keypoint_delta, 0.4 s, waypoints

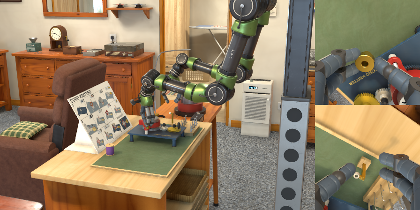R 74 649 2340, 0 100 0, 97 0 26, 31, tips 0 -25 145, 12 24 146, -12 24 146. L -60 659 1972, 4 100 -7, -47 8 88, 17, tips 0 16 145, 12 -18 147, -12 -18 147. Base. Camera 795, 0 28 96, 100 1 0

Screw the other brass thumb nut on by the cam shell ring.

R500500500t500500500i500500500m500500500 L493493554505498488496501516t500488495i500510496m500511496 B500500500
